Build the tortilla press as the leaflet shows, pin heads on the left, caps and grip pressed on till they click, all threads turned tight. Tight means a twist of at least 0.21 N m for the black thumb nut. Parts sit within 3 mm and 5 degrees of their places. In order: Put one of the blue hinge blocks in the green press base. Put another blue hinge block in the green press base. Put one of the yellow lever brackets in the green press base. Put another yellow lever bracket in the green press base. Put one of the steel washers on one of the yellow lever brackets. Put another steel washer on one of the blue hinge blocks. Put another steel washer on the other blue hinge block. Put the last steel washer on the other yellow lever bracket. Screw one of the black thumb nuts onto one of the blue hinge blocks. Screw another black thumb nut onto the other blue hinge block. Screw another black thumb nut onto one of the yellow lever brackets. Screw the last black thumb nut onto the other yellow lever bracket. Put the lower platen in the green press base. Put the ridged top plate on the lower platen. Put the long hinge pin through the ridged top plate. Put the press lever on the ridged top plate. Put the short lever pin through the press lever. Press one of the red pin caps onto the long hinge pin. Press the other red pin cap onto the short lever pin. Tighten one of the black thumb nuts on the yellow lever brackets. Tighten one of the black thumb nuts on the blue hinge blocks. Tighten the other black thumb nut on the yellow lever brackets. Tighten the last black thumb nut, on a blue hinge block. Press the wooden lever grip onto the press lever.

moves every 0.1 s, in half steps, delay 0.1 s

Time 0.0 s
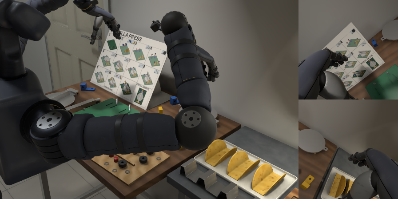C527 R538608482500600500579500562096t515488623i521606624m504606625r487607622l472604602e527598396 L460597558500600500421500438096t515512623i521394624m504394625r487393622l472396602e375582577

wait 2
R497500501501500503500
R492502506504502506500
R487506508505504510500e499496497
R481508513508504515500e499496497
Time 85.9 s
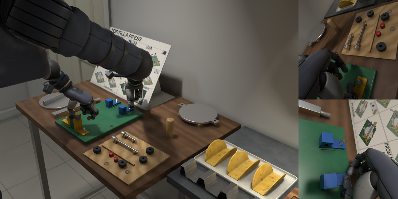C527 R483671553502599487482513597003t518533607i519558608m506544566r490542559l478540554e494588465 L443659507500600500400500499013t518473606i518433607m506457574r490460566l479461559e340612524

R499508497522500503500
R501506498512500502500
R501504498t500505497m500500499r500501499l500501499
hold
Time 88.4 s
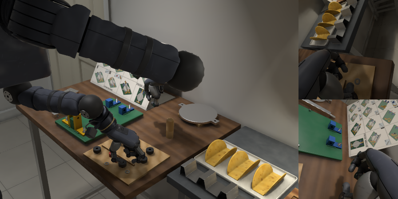C527 R507648518500600500462500593014t518526607i518567608m506544574r490540566l478539559e524575421 L486668456501600500400501504013t518473606i518433607m506457574r490460566l479461559e392625498

R559490414499488502500
R544494435499492502500
R531498456
R516500476
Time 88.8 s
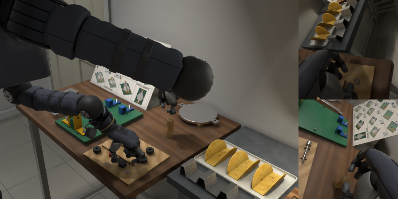C527 R519645500500600501455499589014t518526607i518567608m506544574r490540566l478539559e525573405 L486668455501600500400501505013t518473606i518433607m506457574r490460566l479461559e391625498

hold
L500500500
hold
L500502500
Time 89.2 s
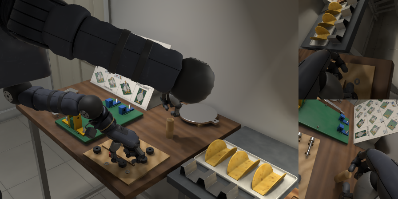C527 R521645497500600500455499589014t518526607i518567608m506544574r490540566l478539559e525572402 L486669456501600500400501505013t518473606i518433607m506457574r490460566l479461559e391625498

L500516500499502502500e508498513
L498534499501502503500e517496526
L500542500e519496531
L500540500e517496526
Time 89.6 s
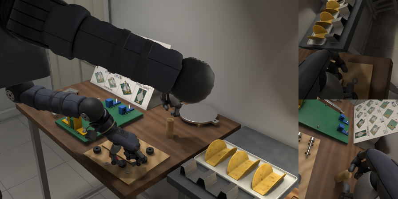C527 R521645497500600500455500589014t518526607i518567608m506544574r490540566l478539559e525572402 L486672455500600500400500505013t518473606i518433607m506457574r490460566l479461559e393624501

L499524502e510498516
L497508501
hold
hold
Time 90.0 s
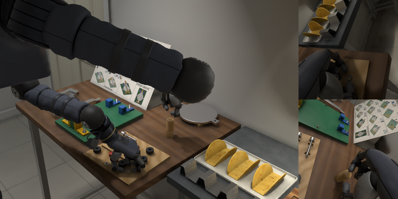C527 R521646497500600500455500589014t518526607i518567608m506544574r490540566l478539559e525572402 L486678456500600500400500505013t518473606i518433607m506457574r490460566l479461559e396624504

L500500500t500496500i500504501
Lt500495500
Li500505500
Li501505500
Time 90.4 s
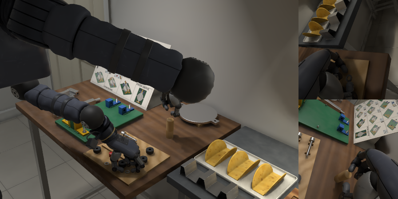C527 R521645497500600500455500589014t518526607i518567608m506544574r490540566l478539559e525572402 L486677456500600500400500505009t518470606i518436608m506457574r490460566l479461559e396624504

Li501505500
Lt500499500i501505500
Lt500498500i500505500
Lt500497500i500505500
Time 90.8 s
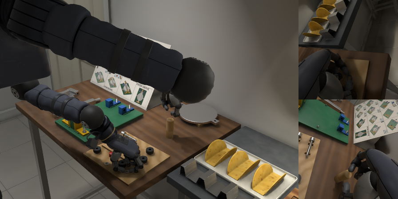C527 R521645497500600500455500589014t518526607i518567608m506544574r490540566l478539559e525572402 L486677456500600500400500505004t518468606i519441608m506457574r490460566l479461559e396624504

Lt500499499i500501499
Lt501497498i501503498m500500498r500500498l500500499
Lt501494496i501505496m500500497r500500497l500500497
Lm500500497
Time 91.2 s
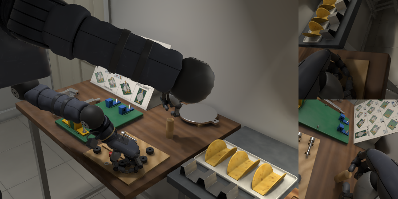C527 R521645497500600500455500589014t518526607i518567608m506544574r490540566l478539559e525572402 L486677456500600500400500505003t518468607i518442608m506457574r490460566l479461559e396624504

Lt500493497i501507497m500500497r500500497
Lt500494497m500500497r500500497l501499498
Lm500500497l501499498
Lm500500497r500500497l501499498
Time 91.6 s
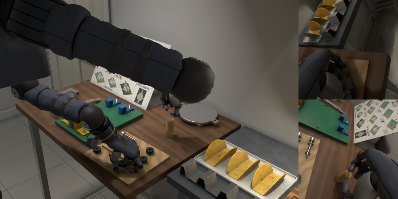C527 R521645497500600500455500589014t518526607i518567608m506544574r490540566l478539559e525572402 L486677456500600500400500505003t518467607i518442608m507457570r490460562l479460556e396624504

Lm500500497l500500498
L499498502m500500497r500499497l500500498
L499476508
L497452522m500500497r500499498l500499498
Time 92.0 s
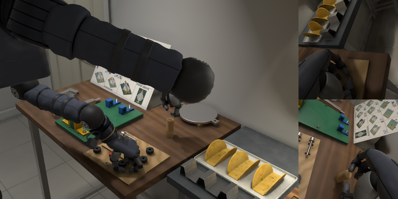C527 R521645497500600500455500589014t518526607i518567608m506544574r490540566l478539559e525572402 L485677456500600500400500505003t518467607i518442608m507457566r490460559l479460553e395624504

L492446556499502504500
L485454590500502506500t500496497i501505497m500499498r500499499
L484464608500500506500t500495497i501506497e484490581
L482472612501500509500t500494497m500499499r499499499
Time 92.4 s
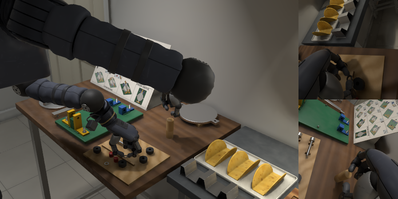C527 R521645497500600500455499589014t518526607i518567608m506544574r490540566l478539559e525572402 L484667467498600500400498506003t518467607i518442608m507456563r490459557l478459552e393624513

L482478614501502509500i502507496r499499499
L484484613499502508500t500496498i501505497
L484488613499500508500t500498499i501504498m500500501r500499500
L482488614502500507500m500500502r500500502l500500501
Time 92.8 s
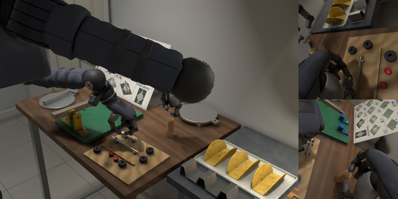C527 R521645497500600500455500589014t518526607i518567608m506544574r490540566l479539559e525572402 L480662491492600500401492507003t518467607i519442608m507455563r490458556l478458551e388620530

L482490614502500507500m500500503l500501502
L482494614499500508500
L482496614499500508500
L484496615502502507500
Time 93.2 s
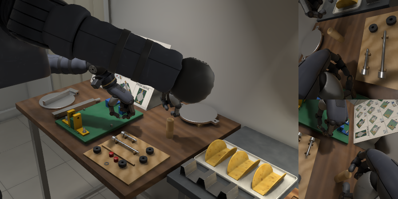C527 R521645497500600500455500589014t518526607i518567608m506544574r490540566l478539559e525572402 L476660516486599501401486507003t518467607i519442608m507455565r490458558l478459553e383613545

L482500614501502509500e482458555
L482502614499500508500m500501501r500500501
L482504614500500506500
L482506612500500506500t499497498
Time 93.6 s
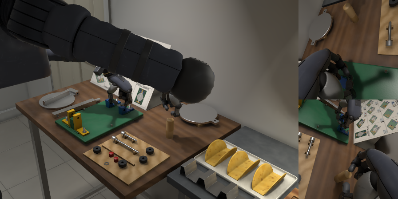C527 R521645497500600500455500589014t518526607i518567608m506544574r490540566l478539559e525572402 L472660541481598501402481508003t518467607i519442608m507456566r490458558l478459553e379605556

L483512604502500507500l501500500
L487516591502500507500t500496498r500500499
L491520566500502506500i500505497m500499499l501499499
L492520544t501495497i501506497m500499498r500499498l500499498
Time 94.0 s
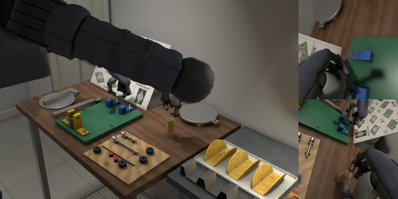C527 R521645497500600500455500589014t518526607i518567608m506544574r490540566l478539559e525572402 L468663563476597502403476508003t517467607i519442608m507456566r490458559l478459553e378599562

L496514520m500499497r500499498
Lt500494497r500499498
hold
L501500498i501506496m500500499l500500499
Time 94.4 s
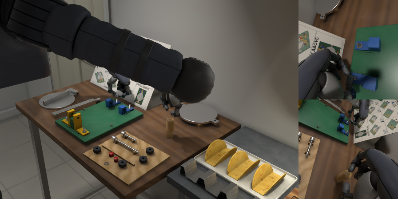C527 R521646497500600500455500589014t518526607i518567608m506544574r490540566l478539559e525572402 L467665569474597501404474509003t518467607i519442608m507455564r490457557l478458552e379598562

hold
L500504500502500501500
L501506498
L501506498503500499500
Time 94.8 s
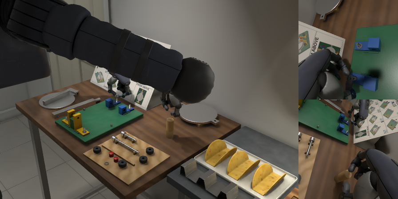C527 R521646497500600500455500589014t518526607i518567608m506544574r490540566l478539559e525572402 L467666569474597502404474508003t517467607i519442608m507455563r490457556l478458551e379599562

L503506499
hold
hold
hold
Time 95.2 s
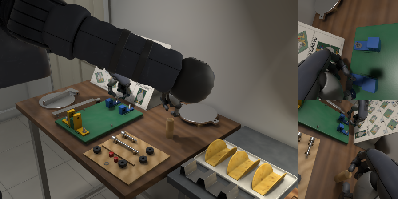C527 R521645497500600500455500589014t518526607i518567608m506544574r490540566l478539559e525572402 L468667568475597503404475508003t517467607i519442608m507455563r490457556l478458551e379599562

L500502500
L498506499498500499500
L498508499
L497506501
L497502501
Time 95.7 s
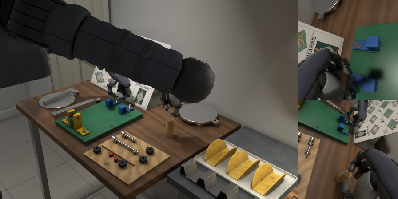C527 R521645497500600500455500589014t518526607i518567608m506544574r490540566l479539559e525572402 L467668568475597502404475508003t517467607i519442608m507455563r490457556l478458551e379599561

L496502501
hold
L496502499
L498504499
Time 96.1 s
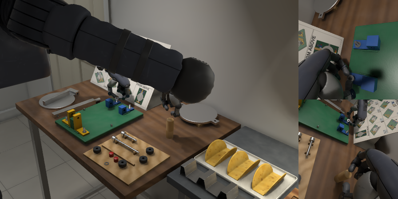C527 R521646497500600500455500589014t518526607i518567608m506544574r490540566l478539559e525572402 L467668569475597502404475508003t517467607i519442608m507455563r490457556l478458551e379599561

Lt502494497
L499504497i501507497
hold
L499504497
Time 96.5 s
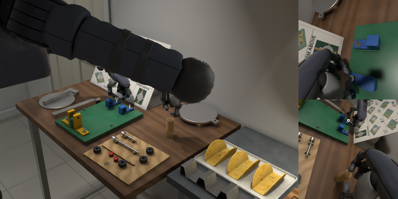C527 R521645497500600500455500589014t518526607i518567608m506544574r490540566l478539559e525572402 L467668569475597502403475508003t517467607i519442608m507455563r490457556l478458551e379600561

hold
hold
L499498497
L499492497
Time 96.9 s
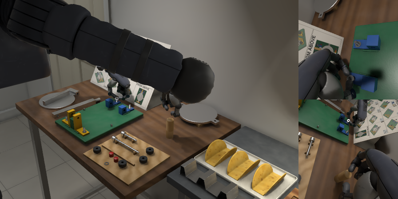C527 R521646497500600500455500589014t518526607i518567608m506544574r490540566l478539559e525572402 L467669569475597502403475508003t518467607i519442608m507455563r490457556l478458551e379600561

L498488499
L498488499
L500490500
hold
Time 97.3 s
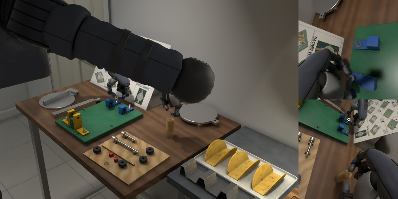C527 R521646497500600500455500589014t518526607i518567608m506544574r490540566l478539559e525572402 L467667569475597502404475508003t518467607i519442608m507455563r490457556l478458551e379599562

hold
hold
L502502501497500501500
L504502501496498501500
